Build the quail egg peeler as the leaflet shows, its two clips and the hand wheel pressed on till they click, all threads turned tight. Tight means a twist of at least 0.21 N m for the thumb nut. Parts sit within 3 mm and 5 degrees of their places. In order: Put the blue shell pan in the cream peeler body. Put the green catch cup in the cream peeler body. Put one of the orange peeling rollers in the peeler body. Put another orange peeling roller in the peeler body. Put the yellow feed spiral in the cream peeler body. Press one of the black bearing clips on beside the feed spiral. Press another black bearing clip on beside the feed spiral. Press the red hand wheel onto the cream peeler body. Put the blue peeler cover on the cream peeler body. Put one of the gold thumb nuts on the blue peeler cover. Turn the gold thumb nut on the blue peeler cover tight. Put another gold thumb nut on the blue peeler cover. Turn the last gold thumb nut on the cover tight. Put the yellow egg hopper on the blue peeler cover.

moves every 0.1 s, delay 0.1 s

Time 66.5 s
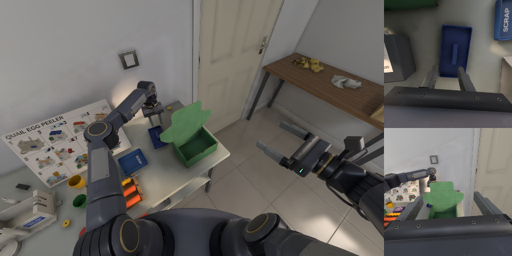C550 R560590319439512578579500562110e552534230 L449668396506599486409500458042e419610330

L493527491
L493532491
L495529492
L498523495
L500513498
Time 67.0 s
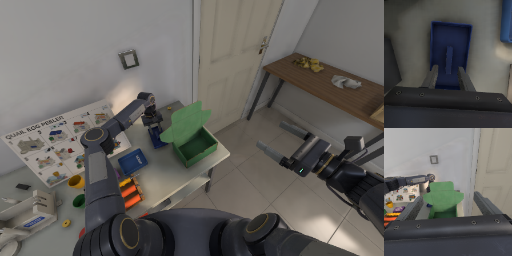C550 R560590319439512578579500562110e552534230 L446683392506599486409500458042e414616328

L500506499
hold
L500499499500500500493
hold
hold
hold
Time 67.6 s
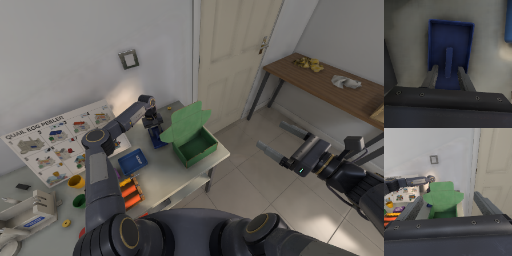C550 R560590319439512578579500562110e552534230 L446686392506599485409500458042e414618328

L500499499500500500493
hold
L500499499501500500493
hold
L500499499500500500493
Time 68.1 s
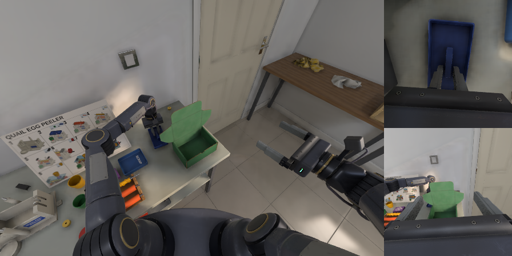C550 R560590319439512578579500562110e552534230 L446686392506599486409500458021e413618328

hold
L500499499500500500495
hold
hold
hold
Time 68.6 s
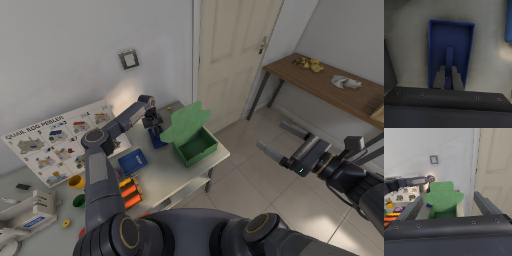C550 R560590319439512578579500562110e552534230 L446685392506599486409500458011e413618328

L500486499500500500496
L500472499
L500458498500498500500
L498450496500497500500
L496447494500496500500
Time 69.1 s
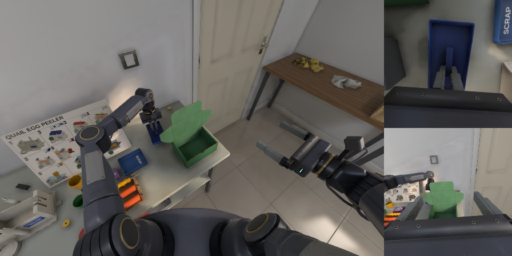C550 R560590319439512578579500562110e552534230 L445672391507599486410500457011e412612327

L495447493500495500500
L495445493500494500500
L495445493500494500500
L495447493500495500500
L496447492500495501500
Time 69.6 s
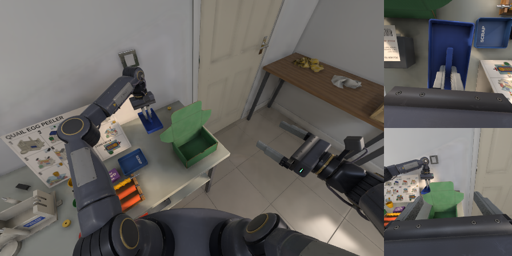C550 R560590319439512578579500562110e552534230 L443643388508599487415500448011e410597324

L494445491500493501500e507468491
L492449489500491500500e506464488
L489452486501487500500e500466483
L487460483501485501500e495470480
L487475483500486501500e492478481
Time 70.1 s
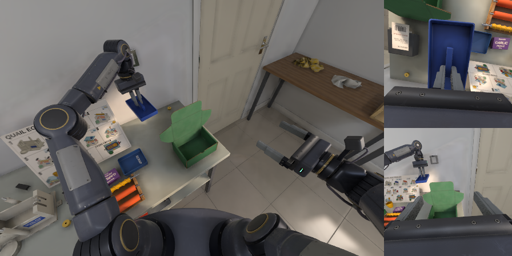C550 R560590319439512578579500562110e552534230 L438615383509599490426500433011e412579317

L489489485500488500500
L492497489500491500500
L493499490500492500500
L490499487500489500500
L486499482500485500500
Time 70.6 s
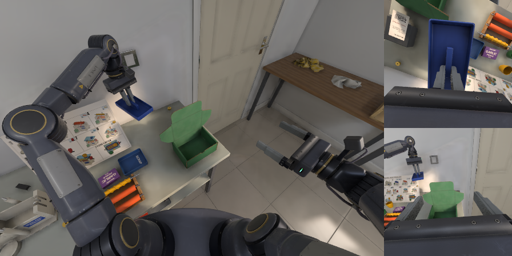C550 R560590319439512578579500562110e552534230 L433611376510599492441500419011e406572308

L484498479501482500500
L484499478500482499500
L487499482500485499500
L489499486500487500500
L492499489500490500500
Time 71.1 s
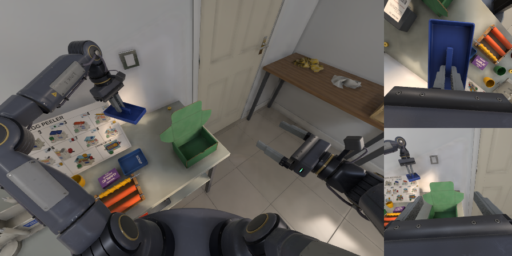C550 R560590319439512578579500562110e553534230 L425611366513599496468501405011e398566295

L494500490500492499500
L491505486500489499500
L487512482500485499500e489497476
L484525480500483500500
L485536481500484499500
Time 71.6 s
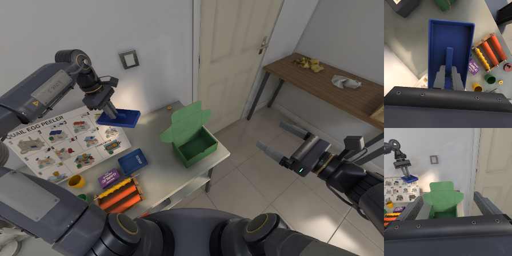C550 R560590319439512578579500562110e553534230 L419615359514599500491501400011e394563285

L487544483500486499500
L490546485500488499500
L492540488500490499500
L494529491500493499500
L497515495500496500500
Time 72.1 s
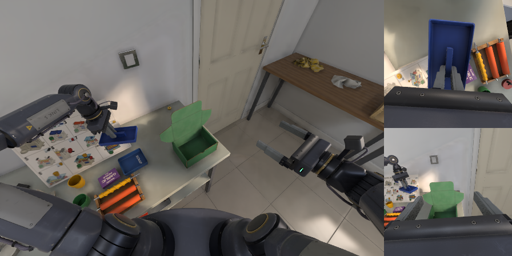C550 R560589319439512578579500562110e553535230 L413638352516599503515500401011e388565275

hold
hold
hold
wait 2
B499501500
B496505500
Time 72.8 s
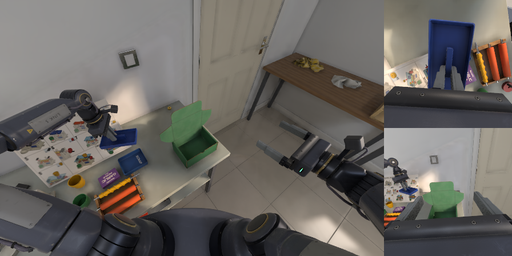C550 R560590319439512578579500562110e553535230 L412640351515599503517500402011e387565274

B492511500
B488517499
B484523499
B480528499
B476532499
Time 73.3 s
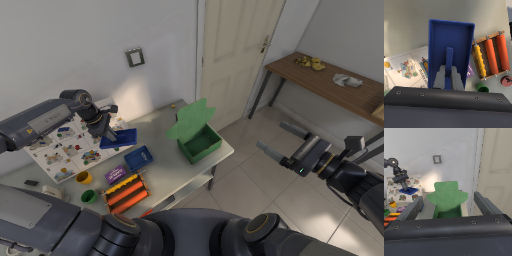C550 R560590319439512578579500562110e554535231 L412640351515599503517500402011e388565275

B473536499
B470541499
B467546499
B465549498
B462552498
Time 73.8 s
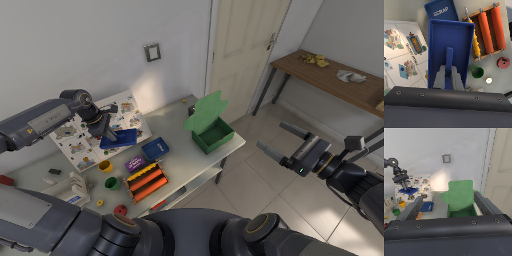C550 R560590319439512578579500562110e555535232 L412640351515599503517500402011e390565276

B460554498
B460554499
B459556498
B458558498
B458557498
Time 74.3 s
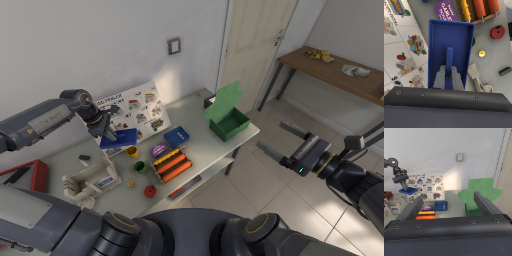C550 R560590319439512578579500562110e555534232 L412640351515599503517500401011e390565276

B458557499
B459557498
B461555498
B462551498
B464549499
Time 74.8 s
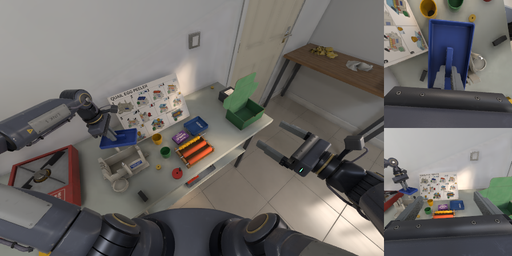C550 R560589319439512578579500562110e556535232 L412640351516599503517500402011e390565277

B466546499
B469542499
B473538499
B476533499
B479529499
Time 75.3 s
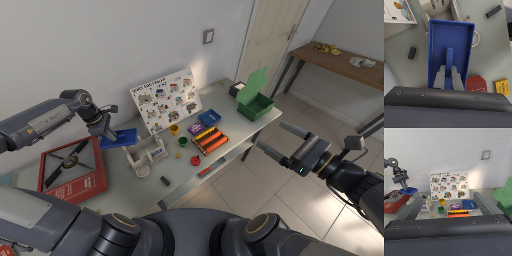C550 R560589320439512578579500562110e555535232 L412640351516599503517500402011e389565276

B483524499
B487518499
B491512500
B495506500
hold
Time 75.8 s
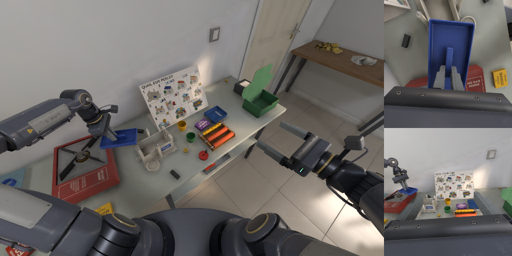C550 R560589320439512578579500562110e553534231 L412640351516599503517500402011e388565275

hold
hold
hold
hold
L510500498500497500500
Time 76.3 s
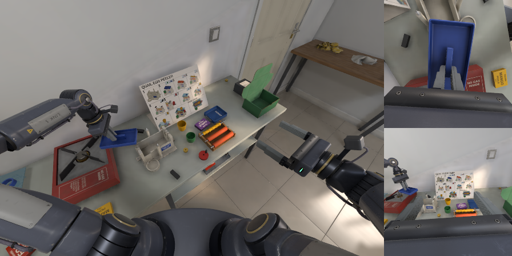C550 R560589319439512578579500562110e553535230 L412640351515599503517500401011e387565274

L522502497500495500500
L532503496500492500500
L539504495500490500500
L543504495500488500500
L545504495500488500500
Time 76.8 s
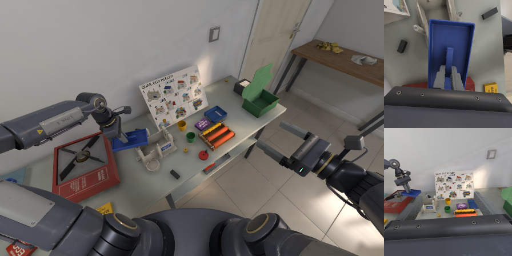C550 R560589319439512578579500562110e552535230 L427642349515599505531500405011e390562276

L546505494500488500500
L546505494500488500500
L544504494500488499500
L541504495500489499500
L533504496500491500500
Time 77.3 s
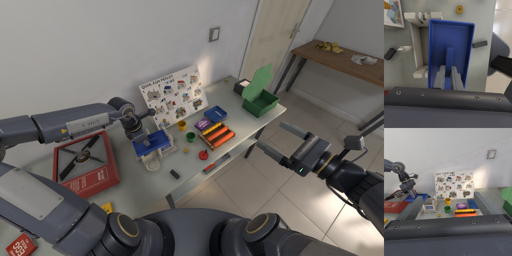C550 R560590319439512578579500562110e552535230 L451645347513599508551500414011e398558284

L525502496500493500500
L514501497
hold
hold
hold
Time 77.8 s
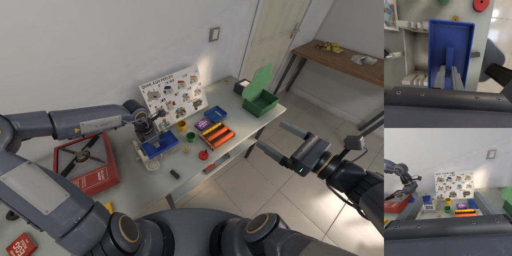C550 R560590319439512578579500562110e552535230 L460647346512599509558500419011e402558290

L492499508
L484500517501499500500
L477502525
L474503529
L474507529501500499500
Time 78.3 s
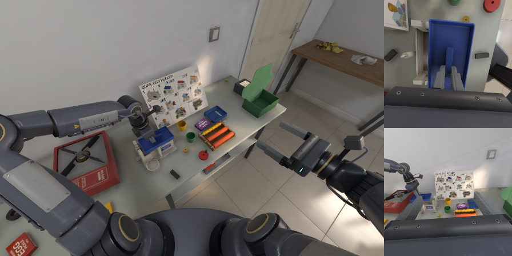C550 R560590319439512578579500562110e552535230 L453647355513599509559500419011e400561291

L476512526
L485519515
L496522504
L501516499
L501510499
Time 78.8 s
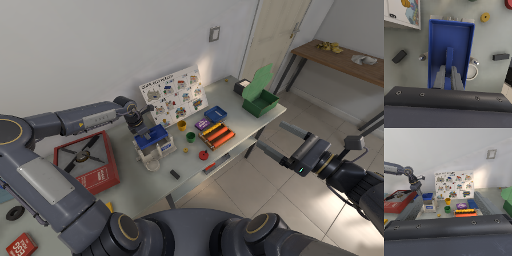C550 R560590319439512578579500562110e552534230 L444657363513599510559500419011e397569297

L501508499
L501509499
hold
L500501498
hold
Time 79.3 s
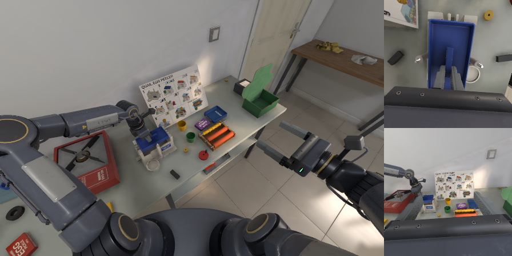C550 R560590319439512578579500562110e552534230 L445661364513599510559500419011e396571299

L500499499
L500501500
L500511499
L501521499
L501528499
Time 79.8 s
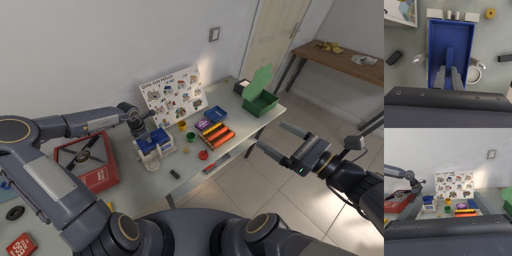C550 R560590319439512578579500562110e552535230 L444664363513599510559500419011e396572299

L500529499
L500529499
L500526499
L500521499
L500513499
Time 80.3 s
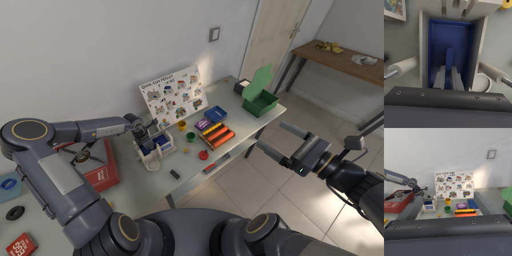C550 R560590319439512578579500562110e552534230 L445680363513599510559500419011e396580305

L500505499
hold
hold
L501500499500500500512
hold
hold
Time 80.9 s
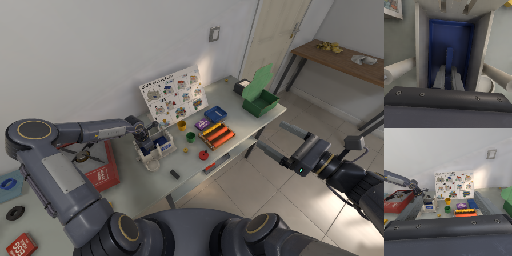C550 R560590319439512578579500562110e552535230 L445683363513599510559500419011e396582307

hold
hold
hold
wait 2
L500486500
L500472500
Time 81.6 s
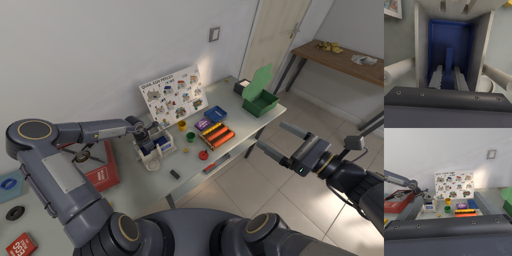C550 R560590319439512578579500562110e552534230 L445682363513599510559500419023e396582307

L500464499
L500462498
L500459499
L499460499e500484486
L493461495e498484481
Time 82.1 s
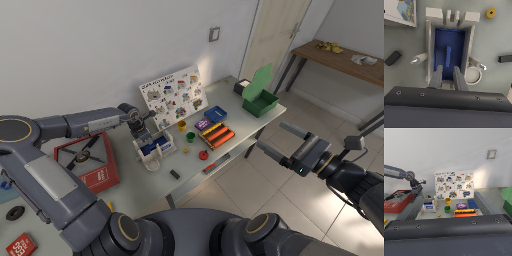C550 R560590319439512578579500562110e552535230 L445662363513599510559500419023e396572300

L484465488e496482474
L471477479
L460491473
L456498470
L456498470
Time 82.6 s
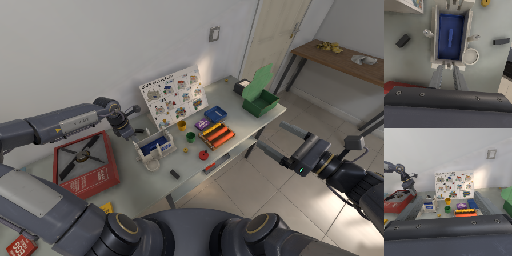C550 R560590319439512578579500562110e552534230 L430650354513599510559500419023e393563284

L457498470
L457498469
L457498470
L457498471
L465498476
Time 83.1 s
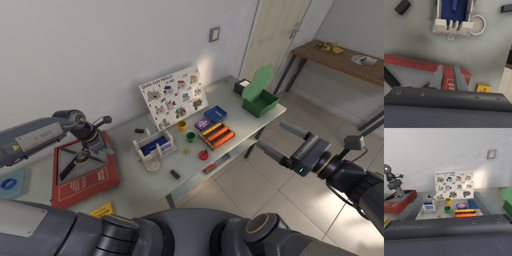C550 R560589320439512578579500562110e553535230 L406649338514599510559500419023e392557263

L472498481
L486499489
L496499496
hold
hold
hold
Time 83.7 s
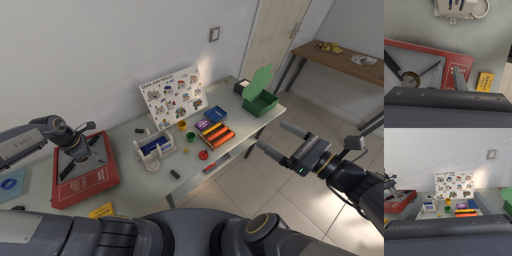C550 R560589319439512578579500562110e553535230 L396648331513599510559500419023e393555256

hold
L502500500
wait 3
R501500500
R502501502
R503504505499500499500
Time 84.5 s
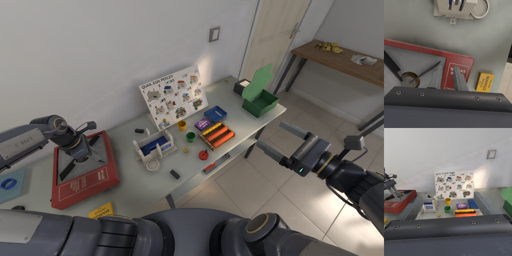C550 R560590320439512578579500562110e553534230 L396648331513599510559500419023e393555256

R505507510498501497500 L501499500
R506509514498501496500
R507512518498500496500
R507515523498500495500
R507518527497501494500
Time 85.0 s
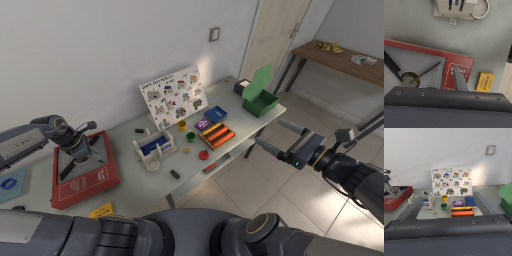C550 R562594326440518578579497562110e559534234 L396648331513599510559500419023e393555256

R506521529497501494500
R504523532497500493500
R501526536497500492500
R498528538497500492500
R494530540497499492500
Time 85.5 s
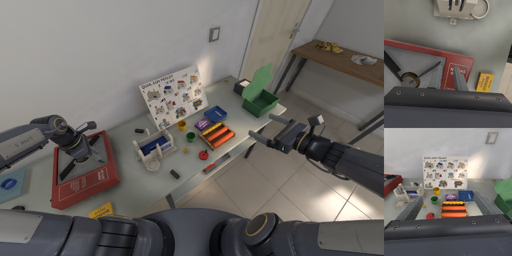C550 R564606344443529577578491562110e575535247 L396648331513599510559500419023e393555256

R490531541497499492500
R486531539497499492500e530517538
R482532538497499492500e530521539
R477533537497499493500e527525542
R472533535496499494500e523528544
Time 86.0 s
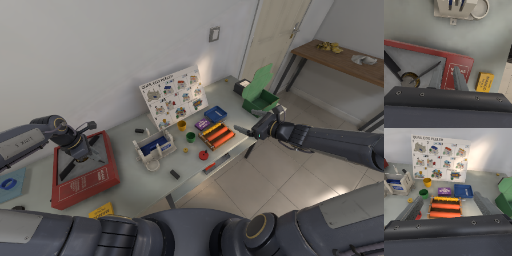C550 R558624366446542573574483565110e593544268 L396648331513599510559500419023e393555256

R469532531495499494500e519530543
R466531526495498494500e516533543
R464530522494498495500e512535541
R463529517494498496500e508537540
R463527512493498496500e504537537
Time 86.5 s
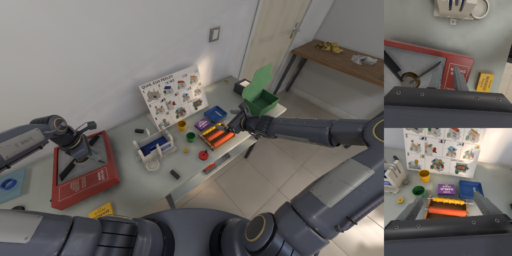C550 R540642383449555566570482569110e603561292 L396648331513599510559500419023e393555255

R463526507492497496500e501537535
R465524504492497497500e498536532
R466523500492497498500e496536529
R469520497492497498500e495534525
R472518494492497498500e494531521
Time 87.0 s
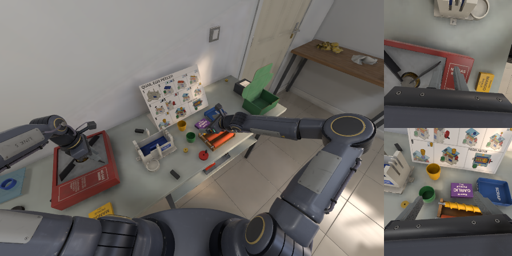C550 R520656387449567554565489575110e603581310 L396648331513599510559500419023e393555255

R475516493492497499500e493528518
R478514492493496499500e493525515
R482511492494497499500e492521513
R486508493496498499500e495517509
R491505495497498499500e496512506
